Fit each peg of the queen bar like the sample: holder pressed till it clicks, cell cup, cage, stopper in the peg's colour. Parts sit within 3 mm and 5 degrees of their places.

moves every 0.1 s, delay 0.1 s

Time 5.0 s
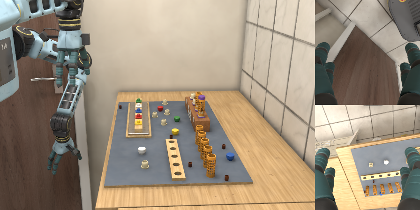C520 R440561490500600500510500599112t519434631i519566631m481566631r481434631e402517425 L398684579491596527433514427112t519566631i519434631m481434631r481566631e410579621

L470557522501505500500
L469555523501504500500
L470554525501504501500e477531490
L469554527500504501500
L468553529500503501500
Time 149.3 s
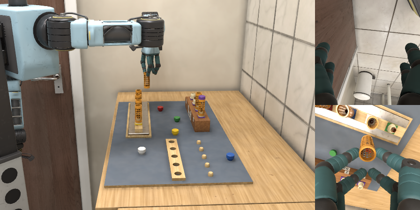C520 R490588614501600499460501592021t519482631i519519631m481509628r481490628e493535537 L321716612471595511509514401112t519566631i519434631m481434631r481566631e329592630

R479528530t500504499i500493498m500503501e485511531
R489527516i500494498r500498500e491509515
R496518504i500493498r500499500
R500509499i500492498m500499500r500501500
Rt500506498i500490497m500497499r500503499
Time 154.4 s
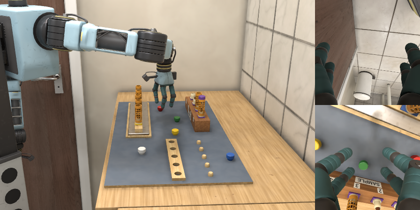C520 R507614580500600501460499592045t519469631i519531631m481530631r481469631e495542505 L321716612471595511509514401112t519566631i519434631m481434631r481566631e329592630

R529523444
R525520450499501500500
R520515460
R513510474
R506504487
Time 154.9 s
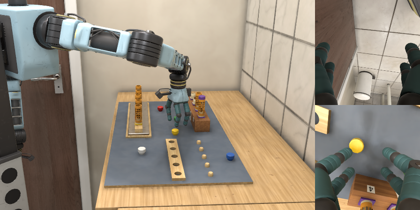C520 R520623557500600501460499592045t519469631i519531631m481530631r481469631e491541491 L321716612471595511509514401112t519566631i519434631m481434631r481566631e330592630

hold
hold
hold
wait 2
R498499501
hold
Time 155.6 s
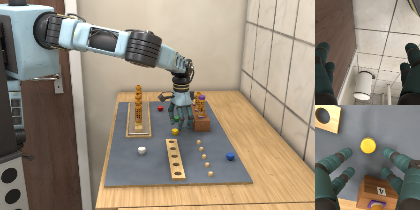C520 R522624554500600500461500592045t519469631i519531631m481530631r481469631e491541490 L321716612471595511509514401112t519566631i519434631m481434631r481566631e330592630

hold
hold
hold
R498511500500499500500t500512500i500488500m500488500r500512500
R498520500
R498521500t500503500i500497499m500498500r500502499
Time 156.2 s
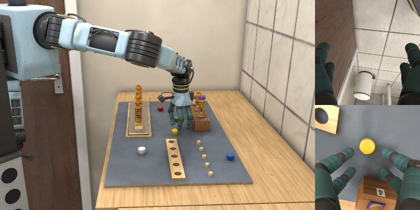C520 R522625554500600500460500592040t519472631i519529632m481528631r481471631e491541490 L321716612471595511509514401112t519566631i519434631m481434631r481566631e330592630

R499512500t500504499i500492498m500493499r500508498
Rt500503500i500496500m500496500r500504500
Rt500504499i500494499m500495499r500506499
R498500499t500506498i500491497m500493497r500507497
R498498500t500508497i500487495m500490496r500510496
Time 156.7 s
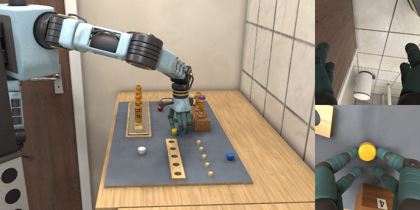C520 R521631554500600500460500592024t519480631i519520631m481518631r481482631e491543492 L321716612471595511509514401112t519566631i519434631m481434631r481566631e330592630

R498490500
R496479500t500508498i500487496m500494499r500506499
R489465501
R479455503
R467452506
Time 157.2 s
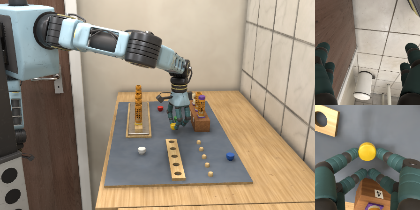C520 R519623555500600500460500592022t519481631i519519631m481508627r481492627e490541490 L321716612471595511509514401112t519566631i519434631m481434631r481566631e330592630

R458453508
R450458509
R446462510
R445466511t500507498i500488496m500501500r500499500
R448471510i500489496
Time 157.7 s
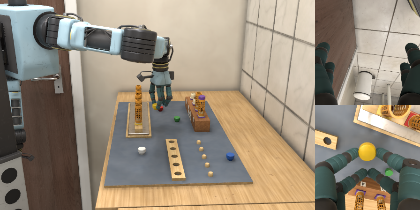C520 R501604558501600500460500592022t519481631i519519631m481508628r481492627e488537483 L321716612471595511509514401112t519566631i519434631m481434631r481566631e330592630

R457483508r500498500
R469494505i500487496r500500499
R482501503t500508498m500499500r500501500
hold
Rm500499499r500501500
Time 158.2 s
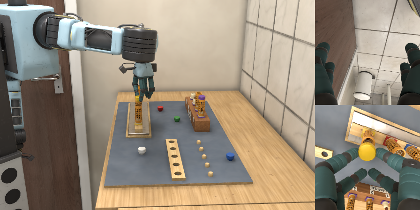C520 R486599561500600500460500592022t519481631i519519631m481508628r481492627e488537484 L321716612471595511509514401112t519566631i519434631m481434631r481566631e330592630

hold
Rt500507498i500489496m500501500r500499500
R499501499t500506498i500490497m500503501r500498501
R499505499r500497501
R498510499i500489496m500501500r500499500
R498511500t500508497i500487495m500498499r500502499
R498510500
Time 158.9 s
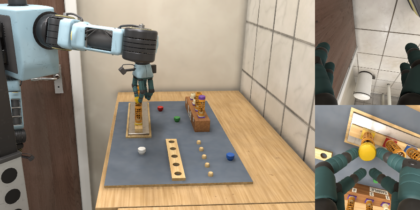C520 R486601561500600500460500592022t519481631i519519631m481510628r481490628e488537485 L321716612471595511509514401112t519566631i519434631m481434631r481566631e330592630

R499507500
R499505500
hold
R499501499
hold
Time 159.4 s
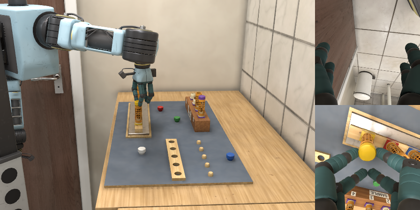C520 R486604561500600500460500592021t519481630i519519631m481508627r481492627e489538485 L321716612471595511509514401112t519566631i519434631m481434631r481566631e330592630

hold
R499499499t500504499i500493498
Rt500499500i500499500
Rt500498500i500502500m500502500r500498500
R499498500t500496500i500504500m500505500r500495500
R499490500t500490500i500511500m500515502r500484502
R500482503t500490500i500511500m500518503r500482503
R505478517t500494500i500507500m500515503r500484503e509494515
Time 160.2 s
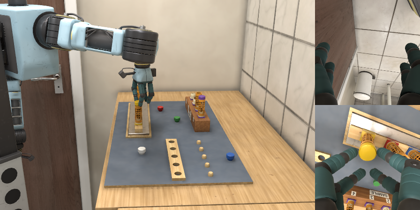C520 R486604561500600500460500592029t519477630i519522631m481511627r481489627e489538485 L321716612471595511509514401112t519566631i519434631m481434631r481566631e330592630

R511481532m500510502r500490502
R517495546m500506501r500494501
R519511552
R520524554
R519530553
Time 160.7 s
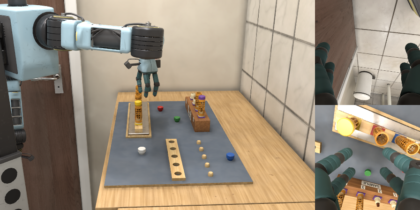C520 R490598572500600500460500592045t519470631i519531631m481529630r481471631e494537498 L321716612471595511509514401112t519566631i519434631m481434631r481566631e329592630

R519531552
R519532552
R519532553
R519532553
R519531551
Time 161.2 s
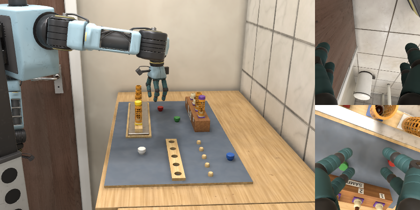C520 R499612598499600499460501592045t519470631i519531631m481530631r481470631e495544523 L321716612471595511509514401112t519566631i519434631m481434631r481566631e329592630

R518530547e482513556
R514524538
R510518528
R505510515
hold
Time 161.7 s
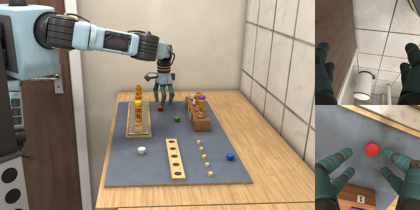C520 R506623616499600499460501591045t519470631i519531631m481530631r481470631e488549545 L321716612471595511509514401112t519566631i519434631m481434631r481566631e329592630

hold
R500500499501500500500
R500500499
hold
R500501499t500505500i500494500m500495500r500505500
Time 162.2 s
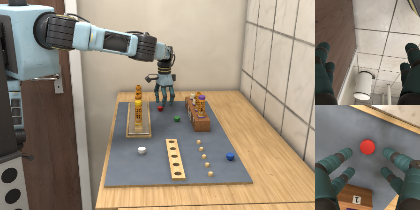C520 R507625619500600500460500591045t519470631i519531631m481530631r481470631e487550547 L321716612471595511509514401112t519566631i519434631m481434631r481566631e329592630

R500510499t500511500i500488500m500489500r500511500
R500519499t500511500i500488500m500489500r500511500
R500519499t500502500i500496499m500496500r500504500
R499513499t500503500i500496500m500497500r500503500
Ri500496499m500497499r500503499
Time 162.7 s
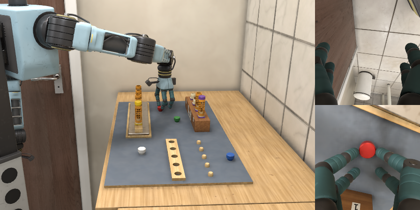C520 R507630619499600500460500591025t519479631i519520631m481521631r481479631e485553548 L321716612471595511509514401112t519566631i519434631m481434631r481566631e329592630

R499501499t500506499i500491498m500492498r500508498
Rt500508497i500487495m500488496r500512496
R500498499i500487496
R499490499t500509498i500486496m500493498r500507498
R498479497
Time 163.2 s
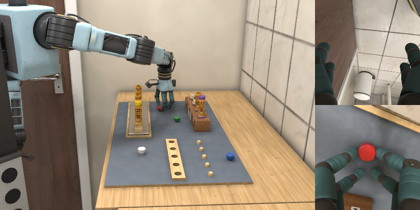C520 R507631619500600500460500591022t519481630i519519630m481510627r481490628e485553549 L321716612471595511509514401112t519566631i519434631m481434631r481566631e329592630

R495463491
R491452484
R486449473t500507498i500489496m500502501r500498501e520475463
R480452463t500505498i500492497m500505502r500496502
R475460454t500504499i500493498m500506502r500494502
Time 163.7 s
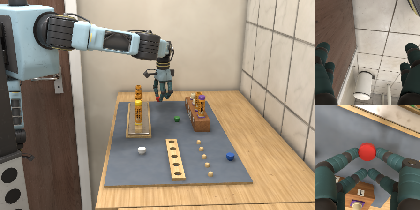C520 R504616615500600501460499591021t519481631i519519631m481508627r481492627e491547540 L321716612471595511509514401112t519566631i519434631m481434631r481566631e329592630

R472467449t500503499i500495498m500506502r500494502
R471473446t500504499i500492498m500502501r500498501
R470477445t500508497i500487495m500495498r500505498
R469480445i500486495r500507497
R470484448t500509497i500485495m500493498r500507498
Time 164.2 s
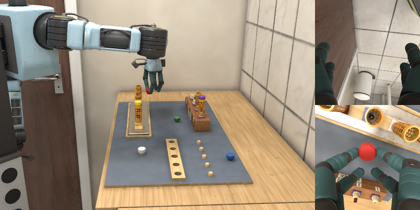C520 R494602594501600501460499591022t519481631i519519631m481513629r481488629e496540517 L321716612471595511509514401112t519566631i519434631m481434631r481566631e329592630

R476493458m500496499r500504499
R484501471e496494476
R491505484t500508498i500486496m500499500r500499500e498496488
Rt500507499i500489497m500502501r500498501e499498496 Le500500500
R498501498499500500500t500505499i500491497m500504501r500496501
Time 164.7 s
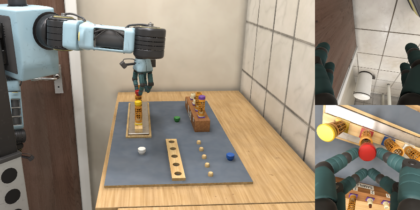C520 R485599577500600501460499592021t519481631i519519631m481508627r481493627e495538501 L321716612471595511509514401112t519566631i519434631m481434631r481566631e329592630

Rt500504499i500492498m500505502r500495502
Ri500494498m500506502r500495502
R499501499t500503499i500495499m500505502r500495502
R499505499m500504501r500496501
R500510500i500496499
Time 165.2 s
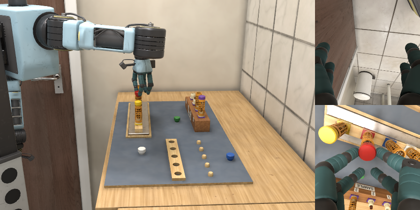C520 R485599577500600500460500592022t519481631i519519631m481514630r481487630e494538501 L321716612471595511509514401112t519566631i519434631m481434631r481566631e329592630

R500512500i500495498
R500511500t500505499i500491497m500497499r500503499
R499507499t500508497i500486495m500492497r500508497
R499505499t500509497i500485495m500491497r500509497
Ri500486495m500494498r500506498
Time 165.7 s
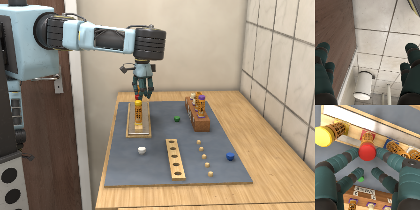C520 R485604577500600500460500592022t519481631i519519631m481513629r481487629e495539502 L321716612471595511509514401112t519566631i519434631m481434631r481566631e329592630

Rt500506498i500488496m500499500r500501500
Rt500505499i500491497m500504501r500496501
Rt500504499i500492498m500505502r500495502
Rt500503499i500494498m500506502r500494502
Rt500502500i500495499m500503501r500497501
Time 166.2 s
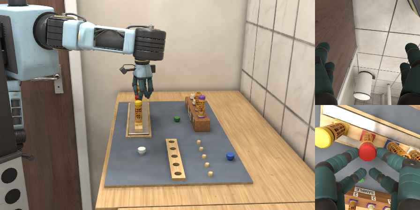C520 R485604577500600500460500592022t519481631i519519631m481511629r481490628e495539502 L321716612471595511509514401112t519566631i519434631m481434631r481566631e329592630

Rt500501500i500498500m500499500r500501500
R499499499t500499500i500501500m500498499r500502499
Rt500497500i500503500m500500499r500500499
R500497499t500495500i500505500m500503500r500497500
R500490499t500488500i500512500m500516502r500484502
R502481497t500492500i500509500m500516502r500483502
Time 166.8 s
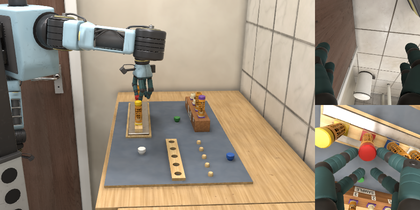C520 R485604577500600500460500592029t519477631i519522631m481513629r481487629e494539502 L321716612471595511509514401112t519566631i519434631m481434631r481566631e329592630

R512474487501499498500m500514501
R523474477501497497500r500492501
R535484466502496496500
R540498460502495495500
R543509458502494495500
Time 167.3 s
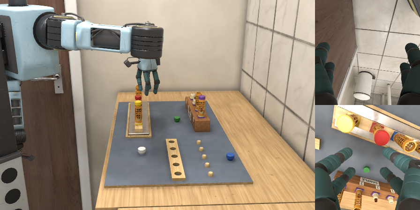C520 R490596573502600501458500591045t519469631i519531631m481529631r481471631e492536494 L321716612471595511509514401112t519566631i519434631m481434631r481566631e329592630

R544515458502494494500
R543517459502494495500
R543518458502495494500
R543517458502495494500
R543517458503495494500
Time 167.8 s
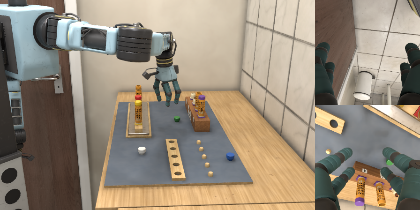C520 R509600555508599506450499587045t519469631i519531631m481530631r481470631e484535478 L321716612471595511509514401112t519566631i519434631m481434631r481566631e329592630

R543518458503494494500
R542518458503494495500
R542518458503494495500
R542517459503495495500
R543518459503495494500
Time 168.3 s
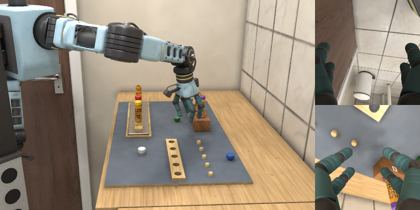C520 R531609536515598512442499582045t519469631i519531631m481530631r481470631e479534470 L321716612471595511509514401112t519566631i519434631m481434631r481566631e329592630

R543518459503495494500
R543518459503494494500
R543518459503494495500
R541518459503495495500
R539516462503495495500
